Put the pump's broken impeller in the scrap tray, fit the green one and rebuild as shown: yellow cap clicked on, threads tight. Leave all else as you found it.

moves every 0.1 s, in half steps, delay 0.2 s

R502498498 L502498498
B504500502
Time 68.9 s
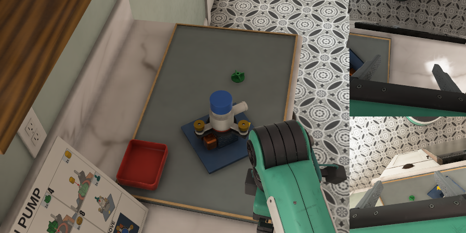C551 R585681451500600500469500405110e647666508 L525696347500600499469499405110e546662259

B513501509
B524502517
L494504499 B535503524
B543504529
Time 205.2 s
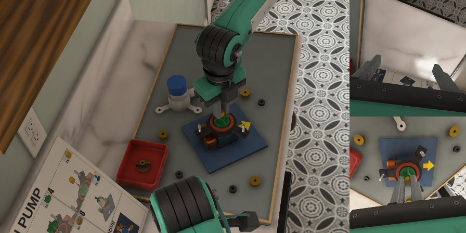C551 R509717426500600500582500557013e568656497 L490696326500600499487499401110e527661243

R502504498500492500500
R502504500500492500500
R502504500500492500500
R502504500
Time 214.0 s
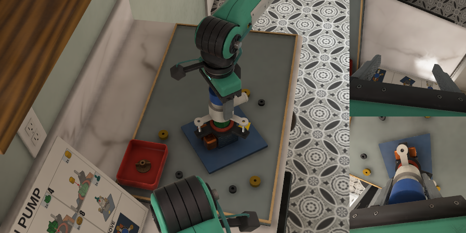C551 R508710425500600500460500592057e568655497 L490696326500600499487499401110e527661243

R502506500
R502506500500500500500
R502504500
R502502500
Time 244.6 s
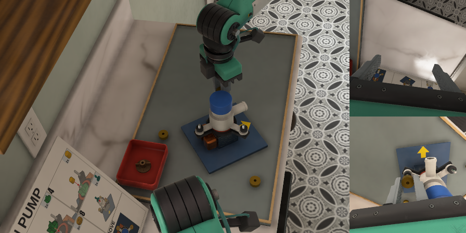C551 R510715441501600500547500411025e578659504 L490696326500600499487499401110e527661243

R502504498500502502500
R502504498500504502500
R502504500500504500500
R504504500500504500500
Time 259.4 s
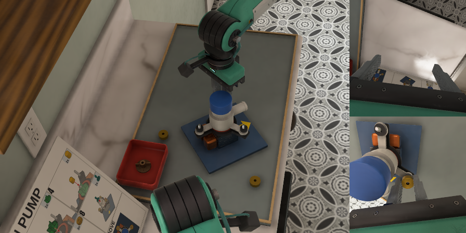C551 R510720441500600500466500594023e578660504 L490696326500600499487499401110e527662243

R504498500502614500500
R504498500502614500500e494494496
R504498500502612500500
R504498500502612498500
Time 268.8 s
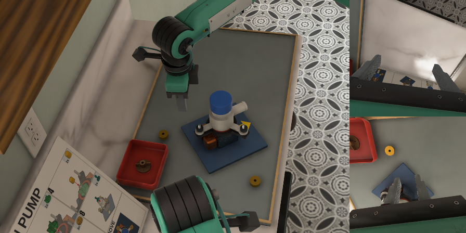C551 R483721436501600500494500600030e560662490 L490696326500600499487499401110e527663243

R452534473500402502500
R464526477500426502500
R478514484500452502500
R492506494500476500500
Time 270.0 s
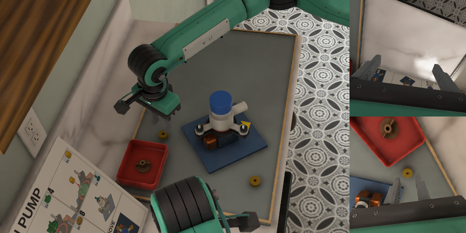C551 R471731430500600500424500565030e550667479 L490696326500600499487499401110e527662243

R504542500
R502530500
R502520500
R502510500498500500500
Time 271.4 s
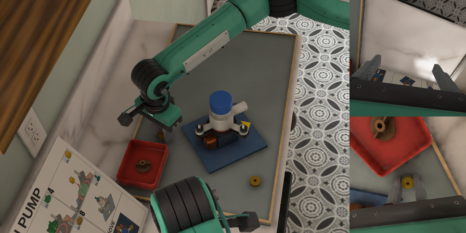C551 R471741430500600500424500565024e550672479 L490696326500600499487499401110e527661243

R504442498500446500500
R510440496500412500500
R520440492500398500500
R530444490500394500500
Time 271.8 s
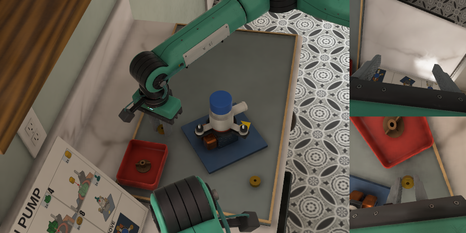C551 R471732430500600500408500540024e550667480 L490696326500600499487499401110e527661243

R536448487500394500500
R538448485500392500500e508474510 Le498500504
R538450485500392500500
R540452483500394498500
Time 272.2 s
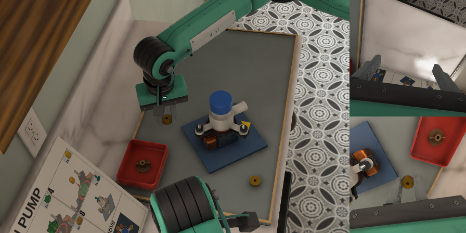C551 R477720427500600500407500463024e553662483 L490696326500600499487499401110e527661243

R546460481500394498500
R552470479500394500500
R554480479500398500500
R550488481500404498500e510496512
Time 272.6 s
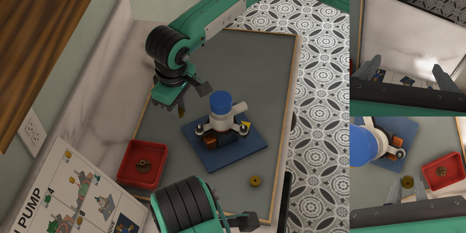C551 R486711423500600500463500407024e556659486 L490696326500600499487499401110e527661243

R534506487500414498500e502502502
R518522494500428500500e498512498
R508528498500444500500e498520500
R502520500498458500500e498512500 Le498500504
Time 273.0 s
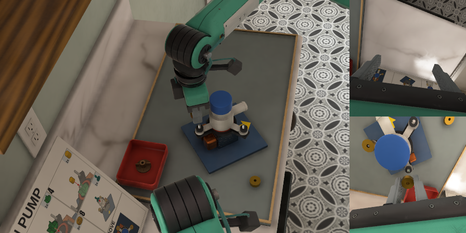C551 R495711420500600500530500405024e558660488 L491696326500600499487499401110e527662243

R504514500500478500500
R504502500500494500500
hold
R502498500500500500500
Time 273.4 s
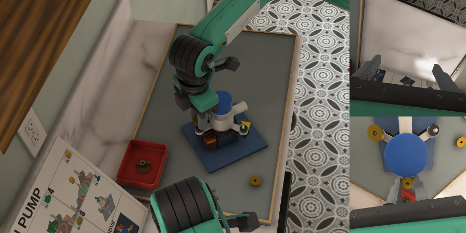C551 R495715420500600500553500415024e558661488 L490696326500600499487499401110e527662243

hold
R502502500
R502504498500498500500
R502504498
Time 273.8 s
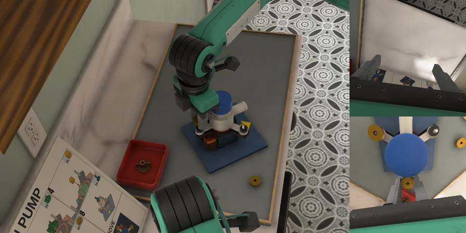C551 R495715420500600500553500416024e558661488 L490696326500600499487499401110e527662243

R502504500
R502504500500502500500
R502504500500504500500
R502504500500504500500
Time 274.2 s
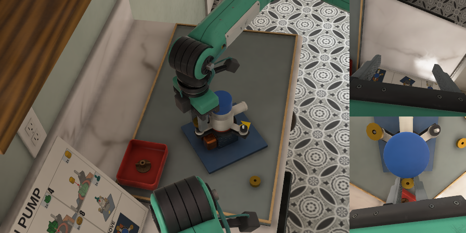C551 R495717419500600500554500416024e558662488 L490696326500600499487499401110e527662243

R504504500500504502500
R502504500500504502500
R502504500500504500500
R502506500
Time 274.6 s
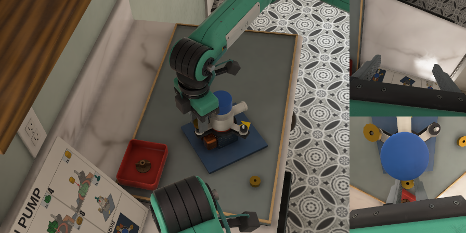C551 R495718419500600500551500414024e558662488 L490696326500600499487499401110e527662243

R502506500
R502506500
R502506500
R502510500
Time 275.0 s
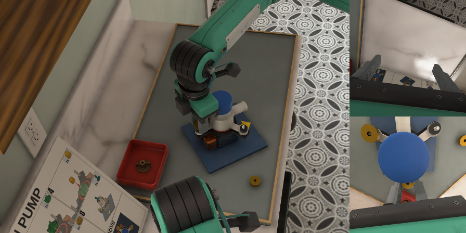C551 R495719419500600500550500414024e558663488 L490696326500600499487499401110e527661243

R502498500
hold
hold
hold
hold
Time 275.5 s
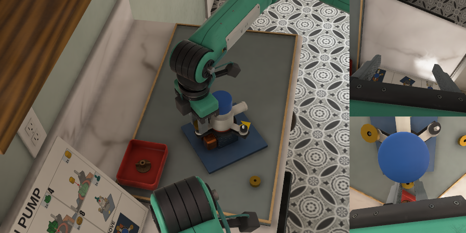C551 R495719419500600500550500414024e558663488 L490696326500600499487499401110e527662243

hold
R502500500500548500500
R502500500500596500500
R502500498500614500500
R502500498500614500500
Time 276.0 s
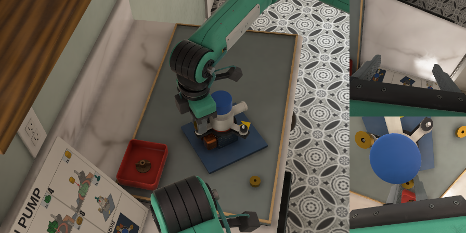C551 R495719419500600500507500400024e558663488 L490696326500600499487499401110e527662243

R502500498500614500500e498496498
R502500498500614500500
R502502498500614500500
R502502498500614500500
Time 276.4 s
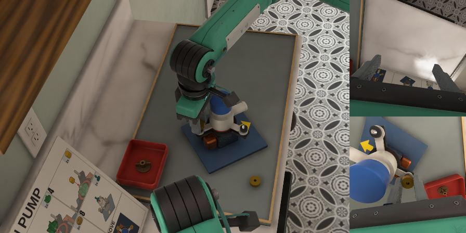C551 R495719419500600500437500422024e558663488 L490696326500600499487499401110e527661243

R500502498500614498500
R500502498500614498500
R500500498500616500500e496494496 Le498504504
R500500498500616500500
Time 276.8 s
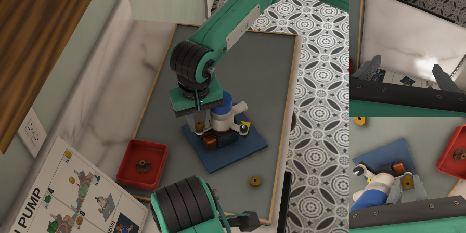C551 R495719419500600500400500497024e558664488 L491696326500600499487499401110e527661243

R500500500502614500500
R500500500502614500500
R500500500500616500500
R500500500500614502500e498498498
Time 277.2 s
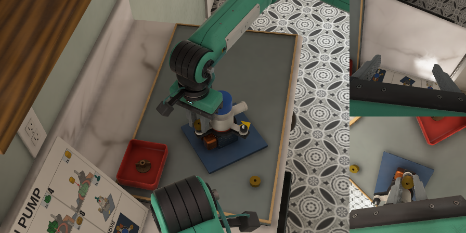C551 R495719419501600500433500574023e558663488 L490696326500600499487499401110e527661243

R500500500502614500500
R500502500502616500500
R500502500502616500500
R500502500502614500500e496496496 Le498502504
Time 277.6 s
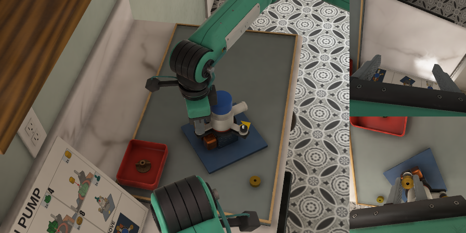C551 R495719419500600500512500599023e558662488 L490696326500600499487499401110e527661243

R502502500502614500500
R502502500502614500500
R502502500500614500500
R502502500500616500500e496498496 Le498502504
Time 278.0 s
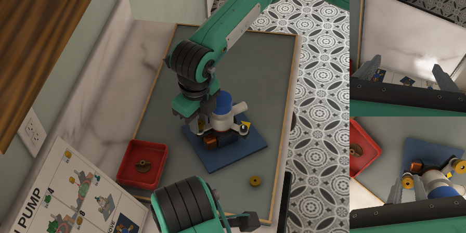C551 R495719420500600500583500556023e558662488 L490696326500600499487499401110e527661243

R502502500500616498500
R502502498500606498500
R502502498500566500500
R502502498500524500500
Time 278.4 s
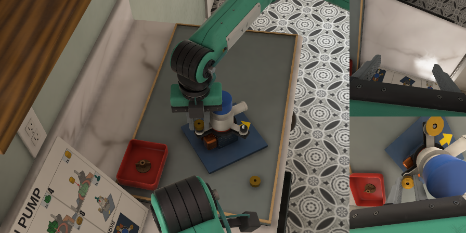C551 R495719420500600500597500475023e558661488 L490696326500600499487499401110e527661243

hold
hold
R502498500500500500500
hold
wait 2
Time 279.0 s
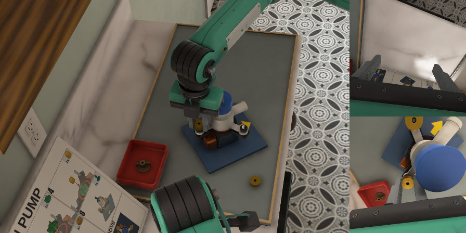C551 R495719420500600500593500464023e558662488 L490696326500600499487499401110e527661243

R502498498500500500510
R502498498500500500507
hold
hold
R502498500500496500500
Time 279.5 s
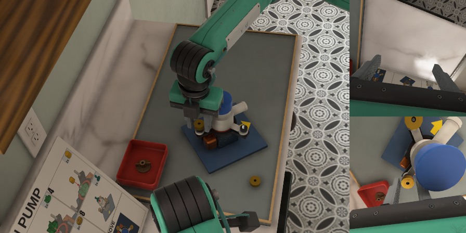C551 R495719419500600500593500464030e558661488 L490696326500600499487499401110e527661243

R502500500500458500500
R502500500500410500500
R502500500500386500500
R502500500500382500500
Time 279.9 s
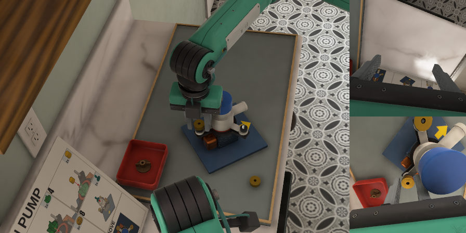C551 R495720419500600500600500497030e558662488 L490696326500600499487499401110e527661243

R502498500500382500500e498500498
R502498500500380502500
R502498500498380502500
R502498500498380500500
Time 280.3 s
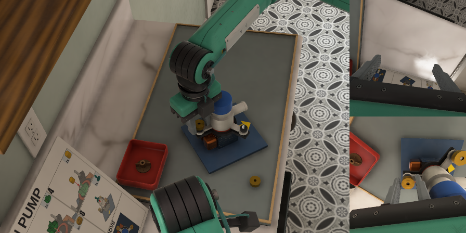C551 R495720419500600500556500583030e558662488 L490696326500600499487499401110e527661243

R502498500500382500500e496498496 Le498500504
R502498500500382500500
R502496500500380500500
R502498500500380500500
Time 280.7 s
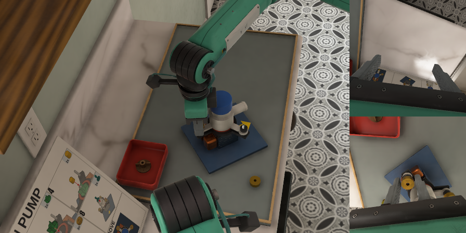C551 R495720419500600500471500596030e558662488 L490696326500600499487499401110e527661243

R502498500498382500500
R502498500498382500500e500498500
R502498500500380502500
R504498498500380502500
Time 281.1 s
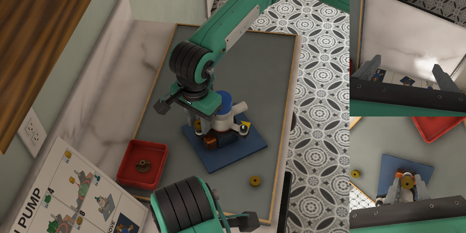C551 R495720420501600500412501547030e558663488 L490696326500600499487499401110e527660243

R504498498500380500500
R502498500500380500500
R502498500498380500500
R502498500500384498500
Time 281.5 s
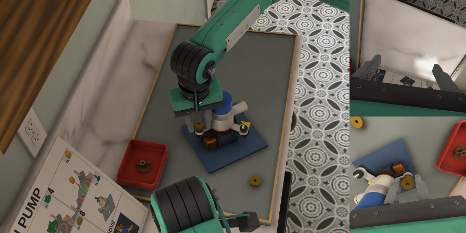C551 R495720419500600500409500459030e558663488 L490696326500600499487499401110e527660243

R502498500500406500500e496494496 Le498500504
R502498500500434500470
R502498500500464500500
R502498500500486500500
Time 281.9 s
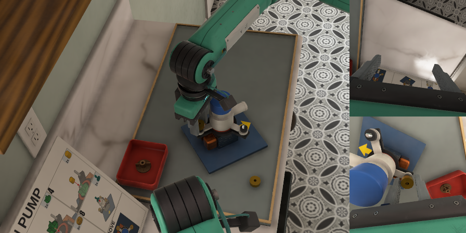C551 R495720419500600500456500410025e558663488 L490696326500600499487499401110e527660243

hold
R502498500500504500500
R502498500500540500500
R502498500500584500500
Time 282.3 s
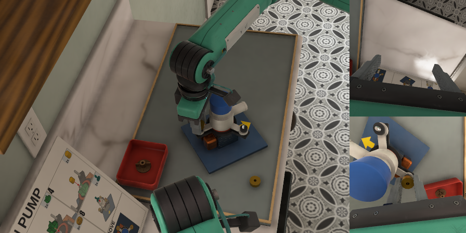C551 R495720419500600500461500408024e558663488 L490696326500600499487499401110e527660243

R502498500500606500500
R502498500500612500500
R502498500502614500500e498496498
R502498498502612500500 Le498508502
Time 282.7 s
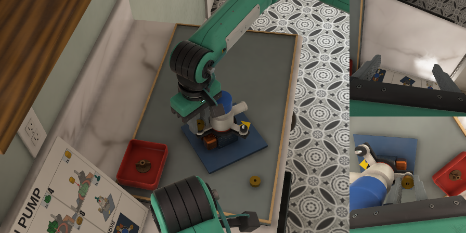C551 R495720420500600500410500456024e558663488 L490696326500600499487499401110e527660243

R502498498500612500500
R502498498500614500500
R502498500500612500500e498496498
R502498500500612500500
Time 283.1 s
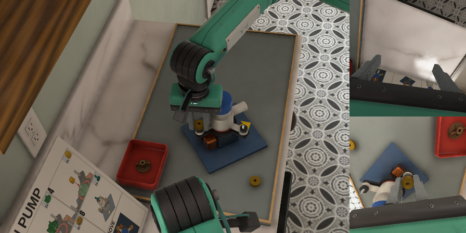C551 R495720420500600500408500539024e558663488 L490696326500600499487499401110e527661243

R500498500500614500500
R500498500500614500500
R500498500500614500500
R500498500500614500500e496496496 Le498502504
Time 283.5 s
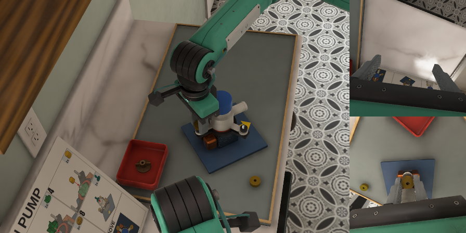C551 R495720419500600500478500598024e558663488 L490696326500600499487499401110e527660243

R500498500502614500500
R500498500502612500500
R500498500500612500500
R500498500500612500500
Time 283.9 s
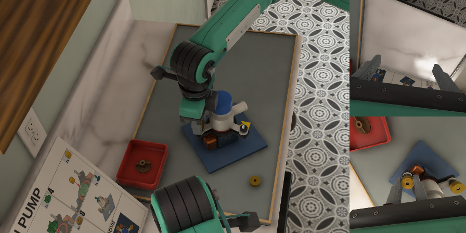C551 R495720419500600500550500586024e558662488 L490696326500600499487499401110e527660243

R502498500502614500500e498496498
R502498500502614500500
R502498500502614500500
R502498500500610500500
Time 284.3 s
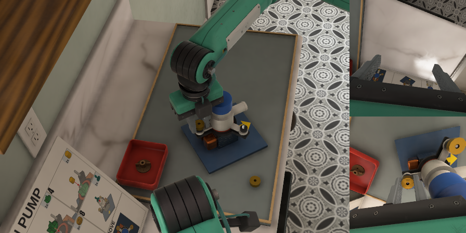C551 R495720419500600500598500519024e558662488 L490696326500600499487499401110e527660243

R502498500500574500500
R502498500500530500500e496496496 Le498502504
hold
hold
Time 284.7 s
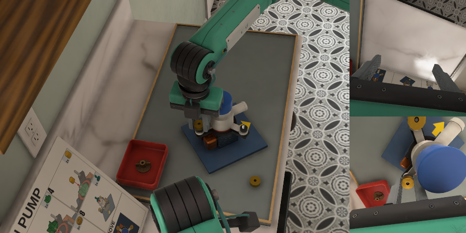C551 R495720419500600500594500465024e558662488 L490696326500600499487499401110e527660243

R502498500500500500510
R502498500500500500506
hold
hold
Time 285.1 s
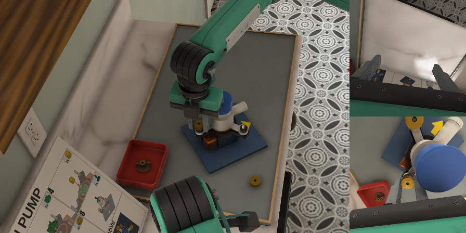C551 R495720419500600500594500465030e558662488 L490696326500600499487499401110e527660243

R502498500500496500500
R502498500500460500500
R502498500500412500500
R502498500500386500500
